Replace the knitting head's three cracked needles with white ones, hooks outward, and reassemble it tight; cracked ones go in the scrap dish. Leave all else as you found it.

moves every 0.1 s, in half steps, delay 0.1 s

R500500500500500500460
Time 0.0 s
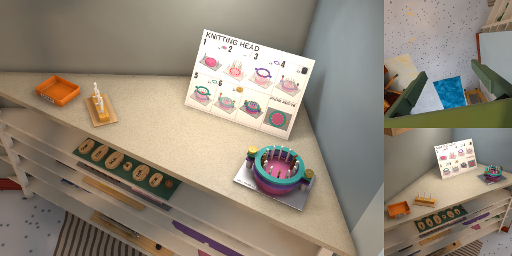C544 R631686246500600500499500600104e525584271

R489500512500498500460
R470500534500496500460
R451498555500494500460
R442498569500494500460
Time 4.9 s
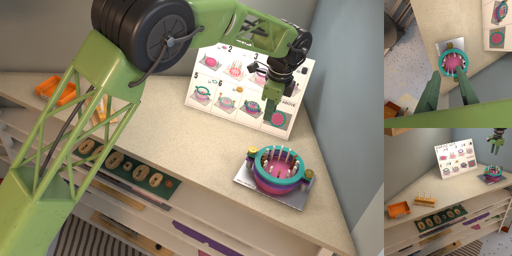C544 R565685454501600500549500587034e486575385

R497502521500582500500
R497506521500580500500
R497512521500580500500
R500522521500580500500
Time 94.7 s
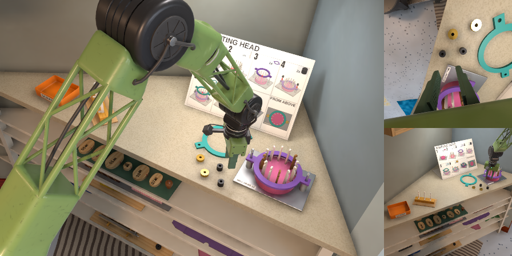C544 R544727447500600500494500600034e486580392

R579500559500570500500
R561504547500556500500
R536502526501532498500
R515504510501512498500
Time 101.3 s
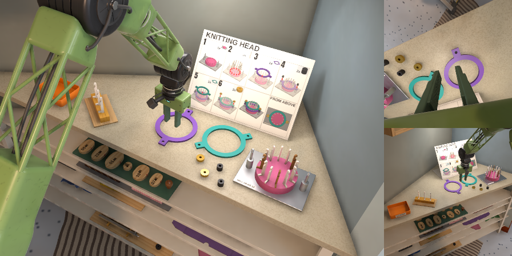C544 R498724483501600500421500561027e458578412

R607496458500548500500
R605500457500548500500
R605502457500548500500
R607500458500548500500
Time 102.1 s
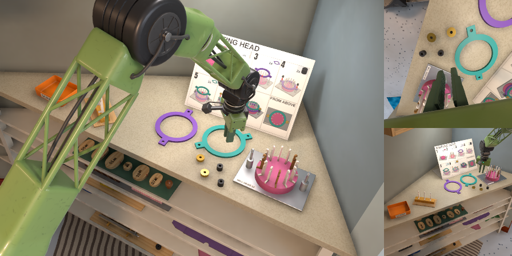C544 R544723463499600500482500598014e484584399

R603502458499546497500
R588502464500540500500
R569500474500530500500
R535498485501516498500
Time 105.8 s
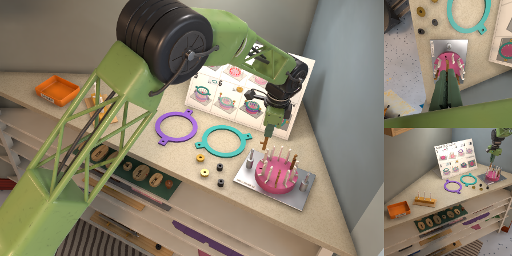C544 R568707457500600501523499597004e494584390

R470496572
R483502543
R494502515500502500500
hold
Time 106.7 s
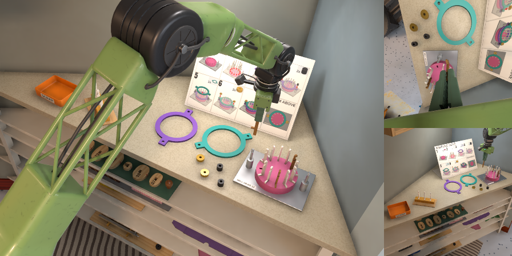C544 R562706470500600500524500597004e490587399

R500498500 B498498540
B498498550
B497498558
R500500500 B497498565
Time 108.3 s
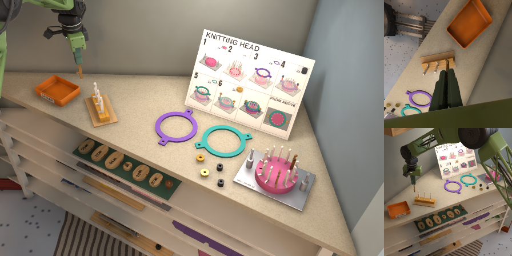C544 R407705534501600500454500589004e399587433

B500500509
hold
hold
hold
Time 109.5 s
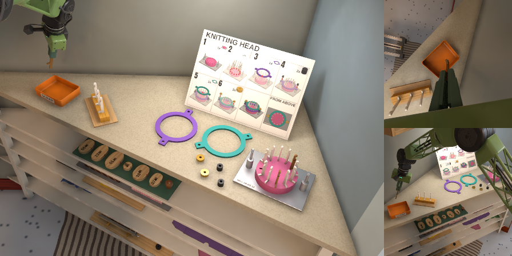C544 R380706546467592521453465581004e396589434

R472582521511500517500
R492568507
R498540499
hold
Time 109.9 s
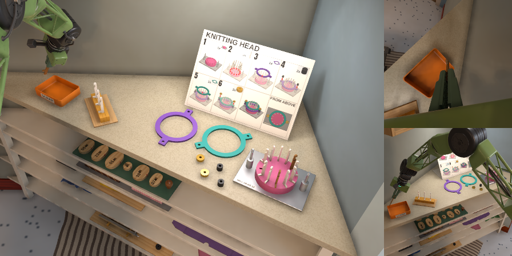C544 R374721551455585528458452577004e397597442

hold
hold
hold
hold
hold
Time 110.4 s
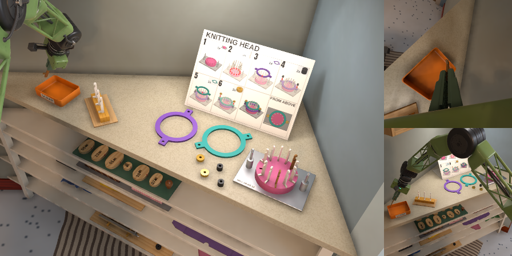C544 R374723551455585528458452577004e397598442

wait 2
R500514484500496500500
R500532470503494499500
R500546475503494499500
R501552487501496498500
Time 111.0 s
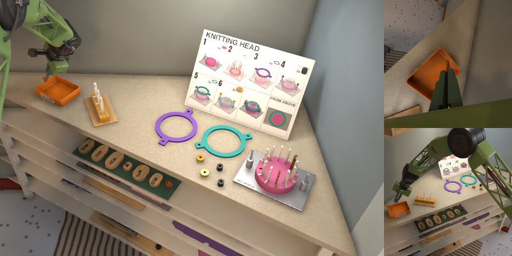C544 R374728547455585528456451575004e398598442

R500550496
R501536498500500500524
R500518500
R500506500
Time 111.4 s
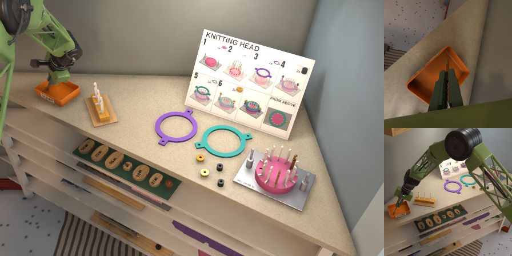C544 R374737546455585528455452575010e398602446

hold
hold
hold
hold
hold
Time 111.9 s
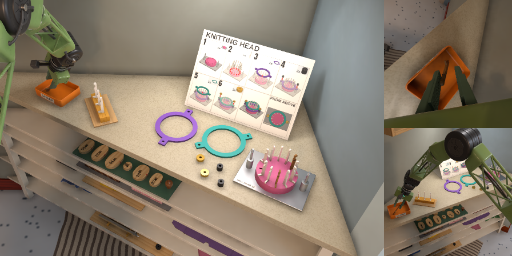C544 R374737546455585528455452575030e398603446

hold
R500476500
R504450500499500497500
R532428495496502491500
R564428492489506483484
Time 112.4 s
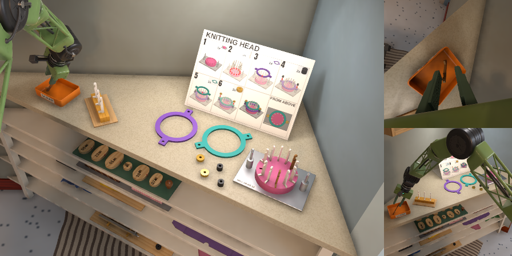C544 R375730546456586527454453575030e398600444

R595454486484510475500
R612488484479514468500
R627506481475516463500
R635504478473518462500
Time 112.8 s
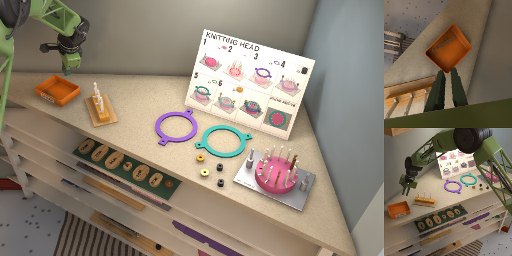C544 R396722543476595518454472584014e402594438

R627504481473518467500
R605504482476516473500
R564504487483510481500
R526500494
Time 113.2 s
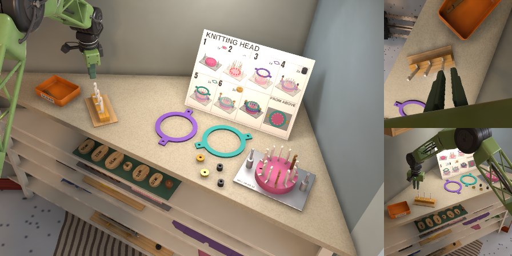C544 R421722538497600502461497592014e408597440

R504502500497502496500
hold
hold
hold
hold
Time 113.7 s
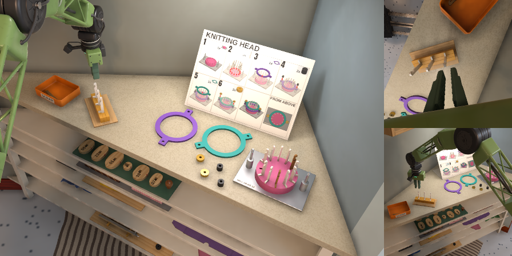C544 R422722538500600500462500593014e409598441

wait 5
R495516493500498500500
R490530485500496500500
R492538489
R498540495
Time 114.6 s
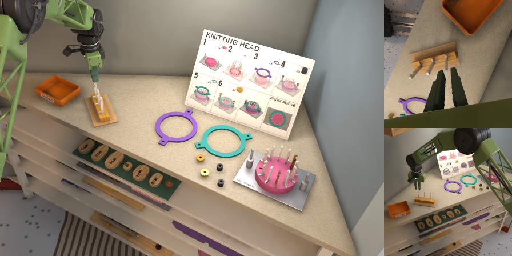C544 R421726536500600499461500592014e408598441

R501540498
R500534500
R500520500
hold
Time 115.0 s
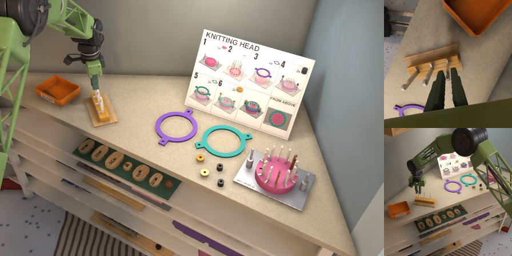C544 R421734536500600500460500592014e408602444

hold
R500500500502500501486
hold
hold
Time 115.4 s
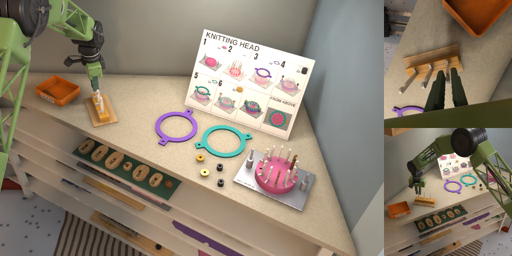C544 R421735536500600500460500592014e408602444

hold
hold
hold
hold
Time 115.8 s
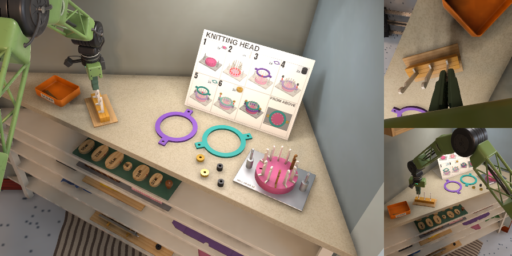C544 R421735536500600500460500592004e409602444

hold
R500478500
R500454500
R500440500
R500442500
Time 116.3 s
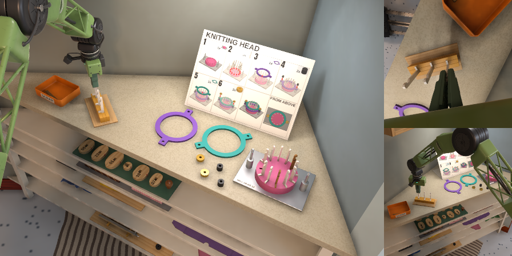C544 R421730536500600500460500592004e408600442

R500444500
R500442500
R500442500
R499444497
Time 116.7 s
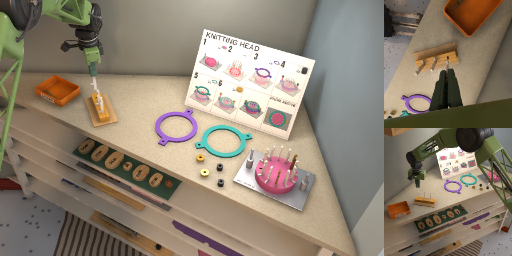C544 R421718536500600500460499592004e408594438

R488450484498494499500
R476458469500486500500
R470476459500484500500
R474492461500486500500
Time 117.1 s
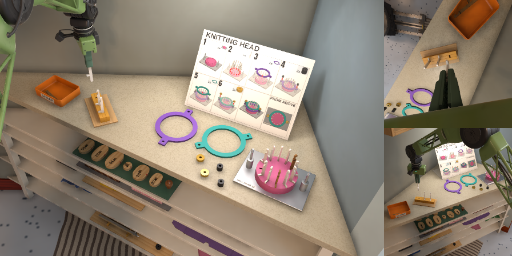C544 R418707532500600500456500590004e406587432

R481500476498490499500
hold
hold
hold
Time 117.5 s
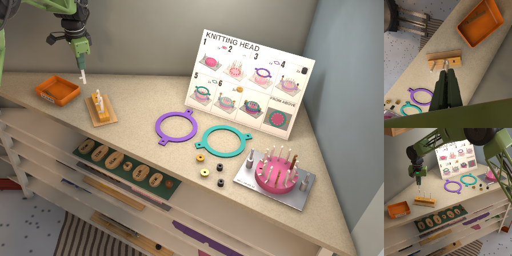C544 R414706527500600500449500586004e403583428

B500500499
B500500494
B501500484
B502500472
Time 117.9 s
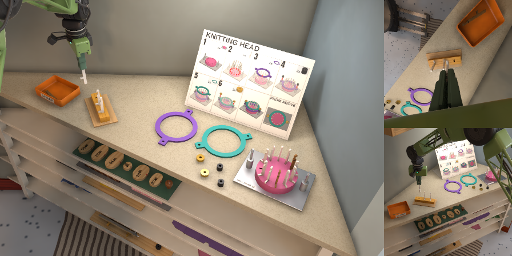C544 R416706527500600500450500587004e404583428

B503500460
B503500450
B503500441
R500500500 B504500434
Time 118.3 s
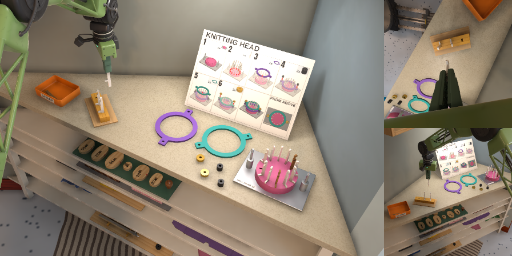C544 R442706524500600500460500592004e419583427

B504501428
B505501424
B505501422
B504502422
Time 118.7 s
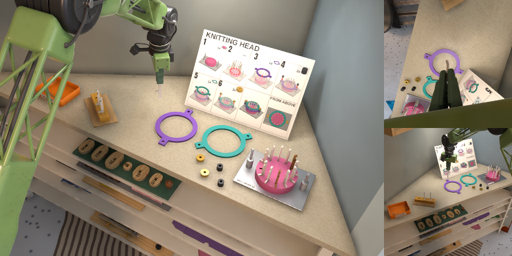C544 R490706509500600500480500598004e447583420

B504502424
B504501428
B504502433
B503502440
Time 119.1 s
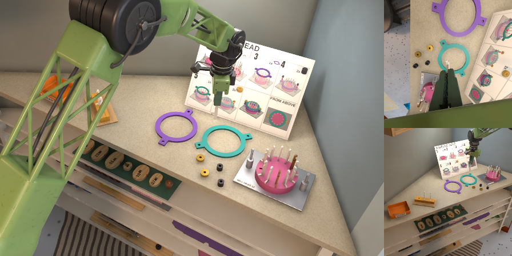C544 R536706483500600500503500600004e474583405

B503502449
B502502458
B501501469
B501500481
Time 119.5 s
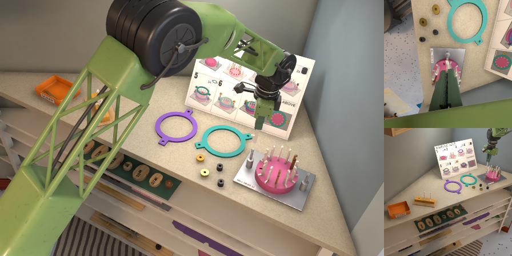C544 R564706459500600500519500598004e490583392

B501500492
hold
hold
hold
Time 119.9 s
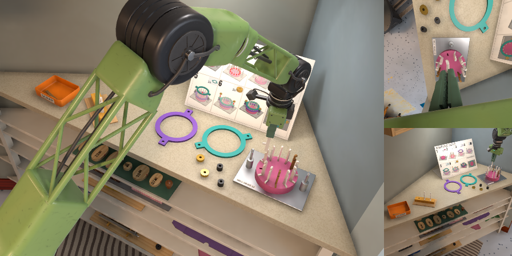C544 R569706453500600500523500597004e494583389

hold
R501512498
R504526497
R504548497
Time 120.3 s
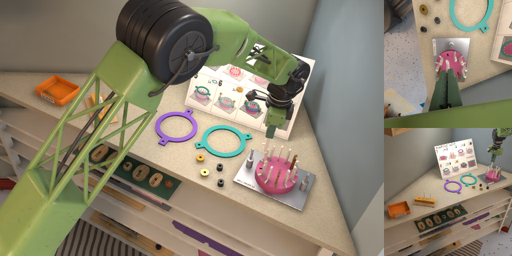C544 R569707453500600500523500597004e494584389

R501564498
R500568500
R500556500
R500530500
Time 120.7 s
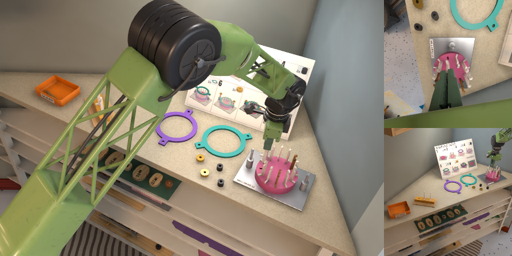C544 R570720452500600499523501597004e498589392

hold
hold
R500500500
hold
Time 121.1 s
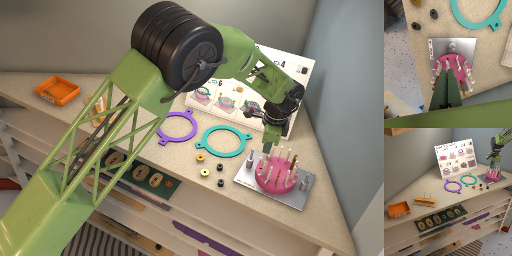C544 R570723452500600500523500597004e499590393

hold
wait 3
R498512499500502500500
R498524499
R500528500
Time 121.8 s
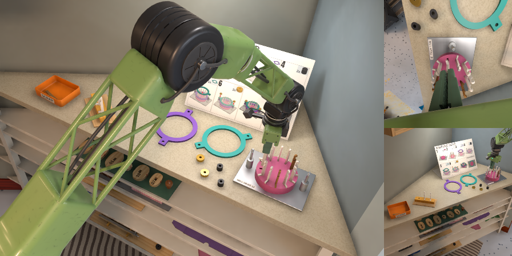C544 R570724452500600500523500597004e499591393

R500522500
hold
R500504500
hold
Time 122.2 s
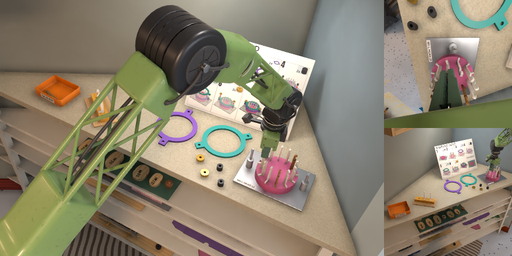C544 R570728452500600500524500597004e501593394

hold
R500514500
R500528500
R500528500
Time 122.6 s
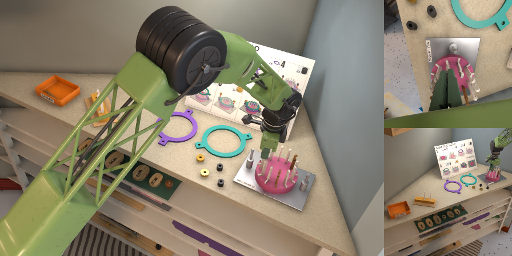C544 R570730452500600500524500597004e501593395

R500516500500500500510
R500506500500500500508
hold
hold
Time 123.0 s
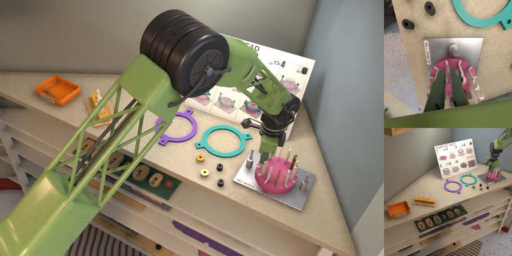C544 R570734452500600499524501597014e502595396

hold
hold
R500468500
R504436500500496500500
R530432500500480500500
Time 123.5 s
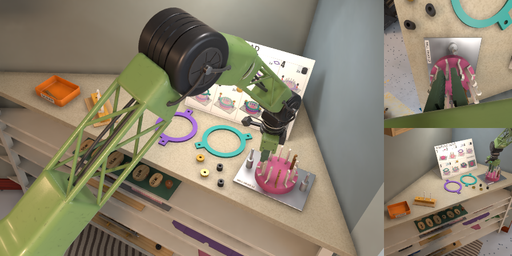C544 R570729452500600500523500597014e501594395

R563456502500464500500
R589480503500450500500
R597492503500442500500
R585512503500450500500
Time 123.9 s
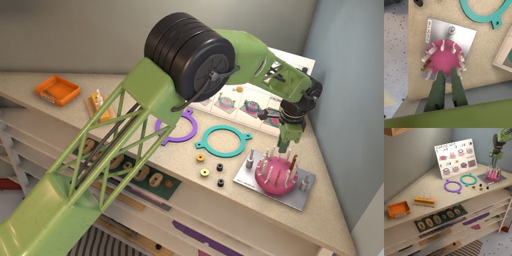C544 R584720452500600500494500600014e505595392

R560520503500466500500
R531512501501482498500
hold
hold
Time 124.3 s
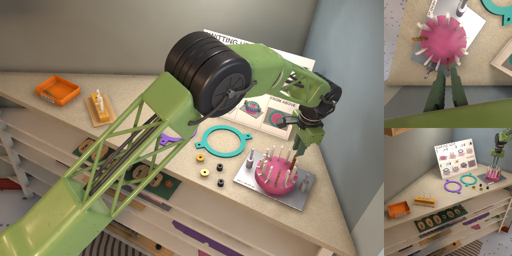C544 R595723453500600500472500596014e513604393

R497500501500500500500
R500504500
R500512500
R500524500
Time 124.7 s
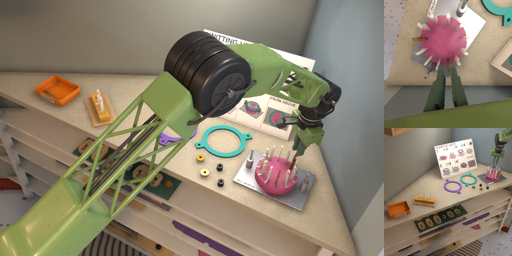C544 R595723453500600500472500596014e513604393

R500532500
R500534500
R500534500
R500532500
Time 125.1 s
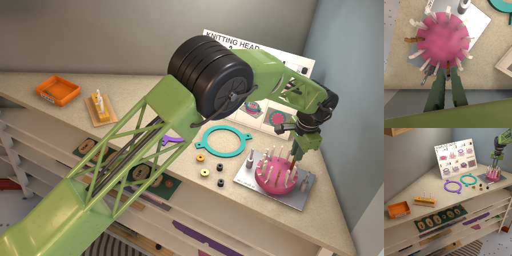C544 R595730453500600500472500596014e515607394

R500518500
R500506500
hold
R500500500500500500486
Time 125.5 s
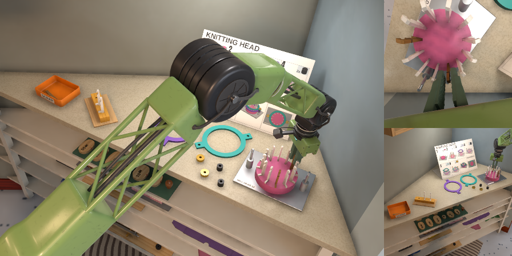C544 R595733453500600500472500596014e516609395

hold
hold
hold
hold
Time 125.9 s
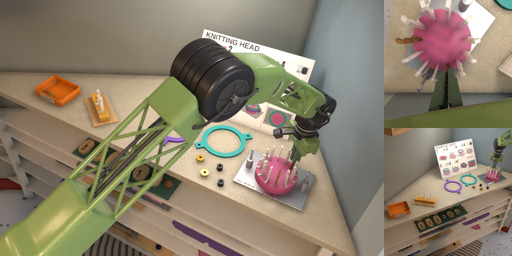C544 R595733453500600500472500596004e516609395

hold
hold
hold
R500476500
R500454500
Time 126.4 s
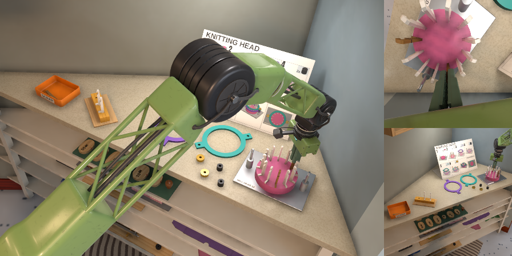C544 R595733453500600500472500596004e516609395

R500440500
R500444500
R500444500
R500442500
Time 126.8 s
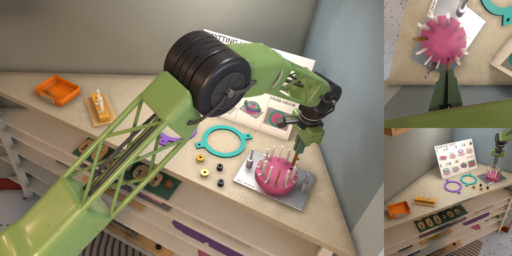C544 R595721453500600500472500596004e513604393

R502444501
R496446503499496502500
R476454514500472500500
R455468528500444500500
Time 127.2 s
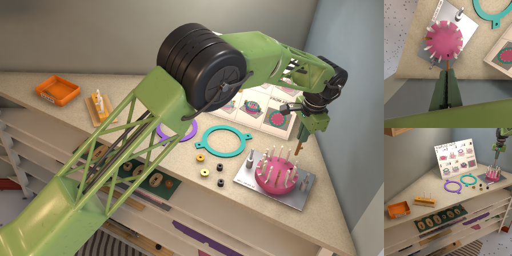C544 R594709453500600500468500595004e510599391

R440484538500426500500
R435496540500418500500
R431500542500414500500
R431500542499414502500
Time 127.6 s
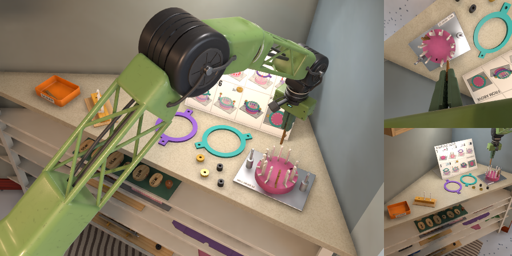C544 R581706462500600500422500563004e502594394

R431500542499414502500
R432498540500414500500
R440498535500424500500
R451502530500438500500
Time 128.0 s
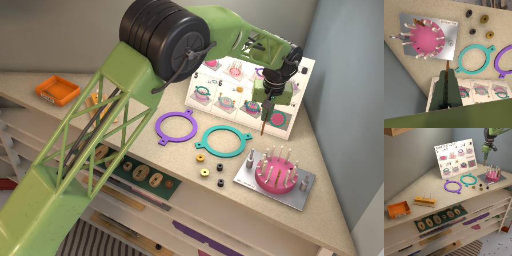C544 R566705471500600500400500503004e493590399

R473502517502464501500
R490500506
R500500500499498502500
hold
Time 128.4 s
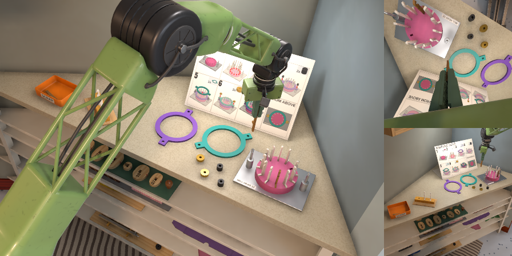C544 R562706474500600500402500481004e490589401

R500500500500500500500
hold
R500500500 B500500501
B500500506
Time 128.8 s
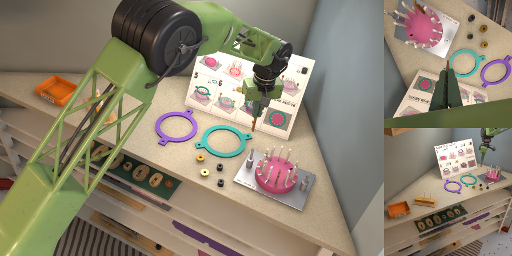C544 R562706474500600500402500481004e490589401

B499500516
B498499528
B498498540
B498498550
